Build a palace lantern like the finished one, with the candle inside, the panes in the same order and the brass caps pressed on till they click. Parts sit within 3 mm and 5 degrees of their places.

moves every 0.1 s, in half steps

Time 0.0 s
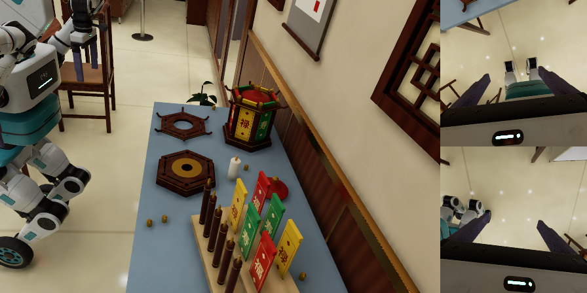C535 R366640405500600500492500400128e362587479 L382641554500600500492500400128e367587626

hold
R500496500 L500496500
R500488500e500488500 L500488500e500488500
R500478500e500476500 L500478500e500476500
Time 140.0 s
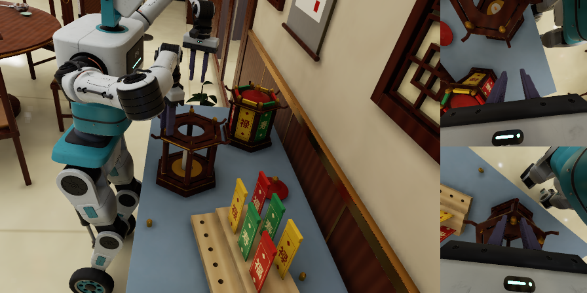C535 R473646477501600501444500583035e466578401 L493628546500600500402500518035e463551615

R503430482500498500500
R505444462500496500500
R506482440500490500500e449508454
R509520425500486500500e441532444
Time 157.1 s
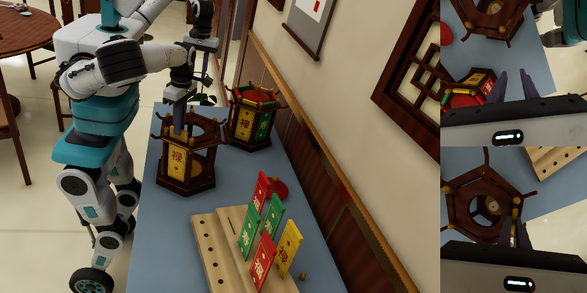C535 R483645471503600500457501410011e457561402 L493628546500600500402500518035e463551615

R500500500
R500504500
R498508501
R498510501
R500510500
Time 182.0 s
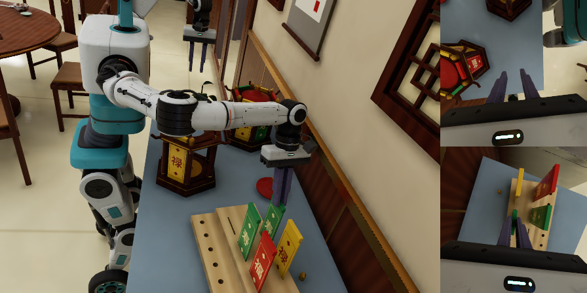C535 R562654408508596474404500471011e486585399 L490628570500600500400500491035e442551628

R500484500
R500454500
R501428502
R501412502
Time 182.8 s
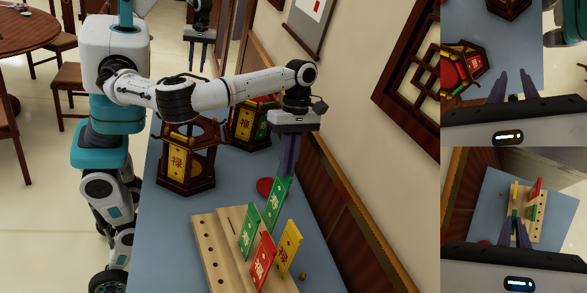C535 R559626411508596474404501473011e486577401 L490628570500600500400500491035e443551628

R442442574498520501500e495468510
R436444580498524501500e495462515
R434446581501526502500e494452522
R433446580501528502500e493444527
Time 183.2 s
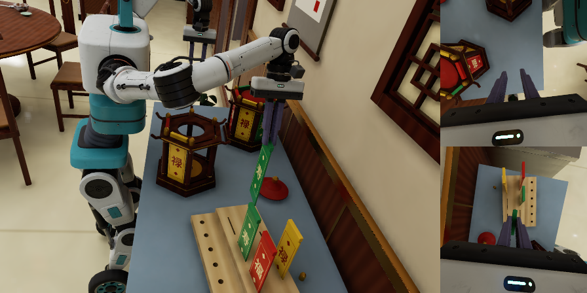C535 R546614428504596472401501489011e484569404 L490628570500600500400500491035e443551628

R433446580501532502500e492440533
R436446580501534502500e492442537
R438446579501534502500e486438543
R435448578501534502500e479434547
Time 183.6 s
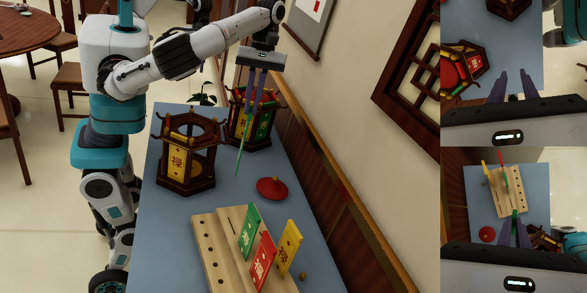C535 R532602445497596472401500514011e482556413 L490628570500600500400500491035e443551627

R437450577503534501500e476438549
R442452574502534499500e476444549
R442466574500534500500e483454545
R438484579501536502500e487466540
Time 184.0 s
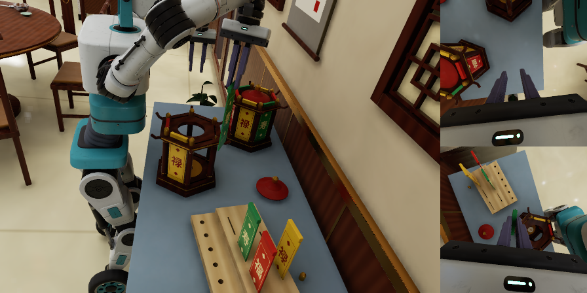C535 R518592461490596474408501538011e477543423 L490628570500600500400500491035e443551627

R435496583501536502500e489470539
R432500585501536502500
R430500589502536499500e498482536
R429500592502536499500
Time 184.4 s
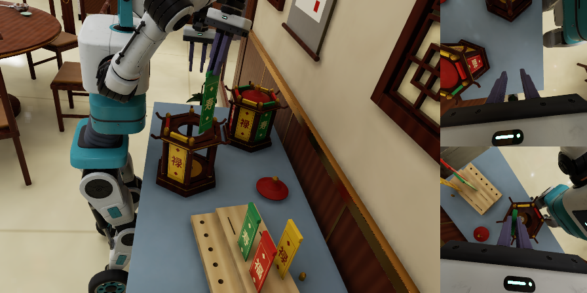C535 R503591480484596478422501562011e475538432 L490628570500600500400500491035e443551628

R429500592501534502500
R428500594501532502500e501486544
R432504589503526501500e510494540
R441512577503520501500e500490539
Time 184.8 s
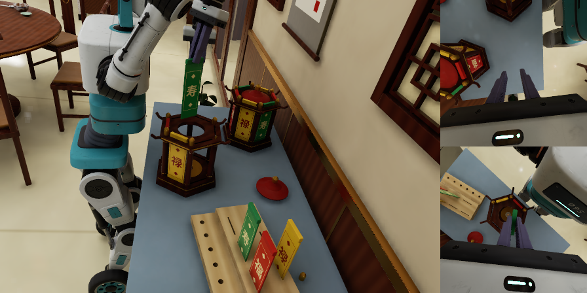C535 R489591497479596481436501577011e475534442 L490628570500600500400500491035e443551627

R455522557501514502500
R472532535501508502500
R487528517503504501500
R499514505
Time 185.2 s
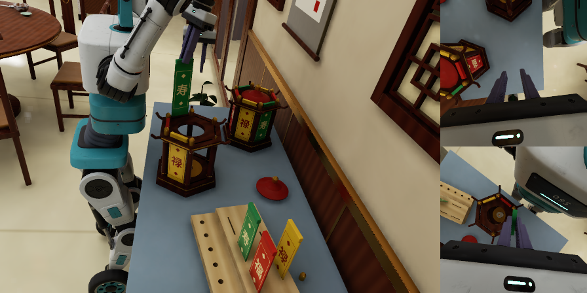C535 R480597508477596484444500583011e474533447 L490628570500600500400500491035e443551628

hold
hold
hold
R502500496
R503500493
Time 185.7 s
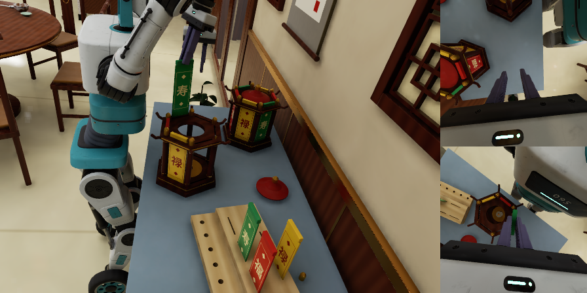C535 R480598508477596485444500583011e475533446 L490628570500600500400500491035e443551628

R503504493
R501508497
R500508500
R500508500e511506498
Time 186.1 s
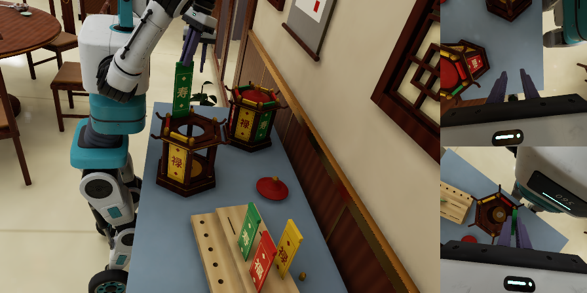C535 R481599507477596485444500583011e475533446 L490628570500600500400500491035e443551628

R500510500e517510497
R500510500e517510497
Re511506498
hold
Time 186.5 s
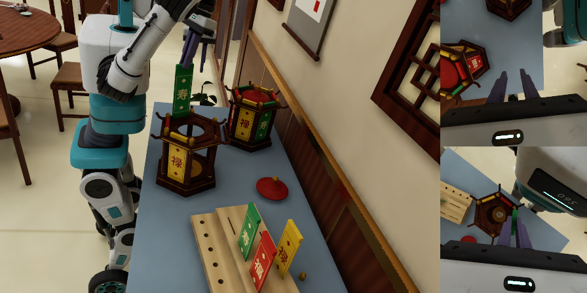C535 R481601507477596485444500583011e478535445 L490628570500600500400500491035e443551628

hold
R498530501
R499564503
R501584502
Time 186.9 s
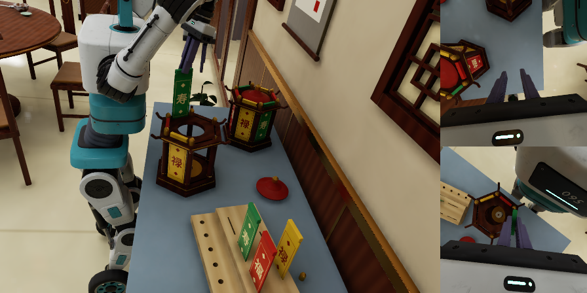C535 R481608508477596485444500583011e480536445 L490628570500600500400500491035e443551628

R499592503499500498500e522514513
R499598503e521514520
R499596503e525516522
R500590500500498500500e528518523
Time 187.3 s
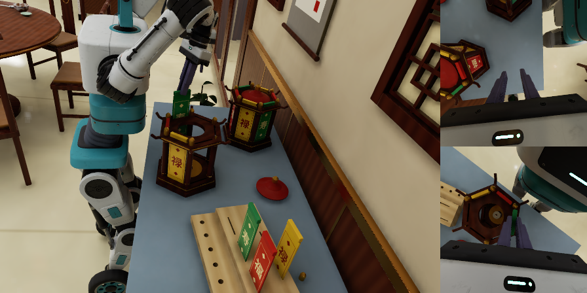C535 R481629508478596484444501583011e486540449 L490628570500600500400500491035e442551628

R500582500e527518526
R500562500500500500500
R500542500
R500522500
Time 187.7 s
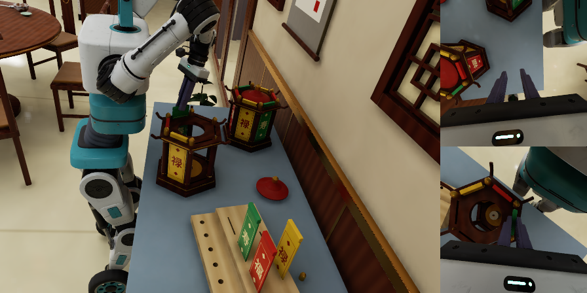C535 R480643508478596483443501582011e490543453 L490628570500600500400500491035e443551628

hold
hold
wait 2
R500502500
R500504500
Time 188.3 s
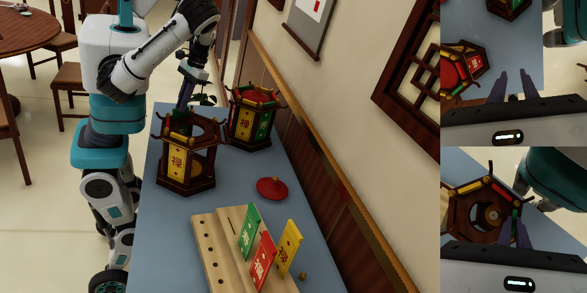C535 R480644508478596483444501583011e491544453 L490628570500600500400500491035e443551628

R500508500
R500510500
R500510500
R500510500
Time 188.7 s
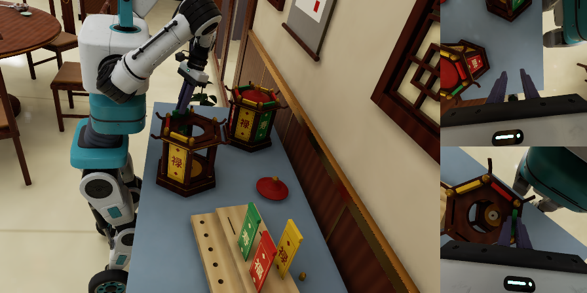C535 R481646508478596483444501583011e492544454 L490628570500600500400500491035e443551628

R500510500
R500510500
R500510500
R500510500
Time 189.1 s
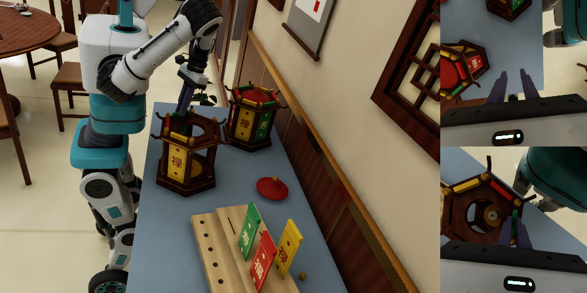C535 R481648508478596483443501582011e492545455 L490628570500600500400500491035e443551628

R500510500
R500508500
hold
hold
R500500500
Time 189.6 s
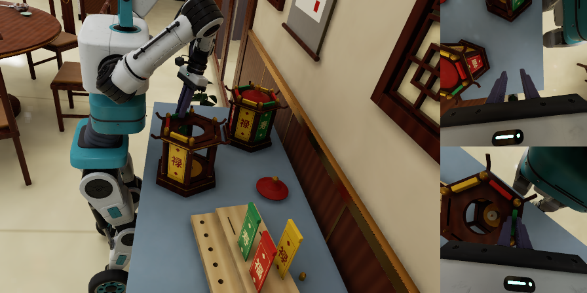C535 R480650508478596483443501582011e493545456 L490628570500600500400500491035e443551628

hold
hold
hold
R500500500500500500521
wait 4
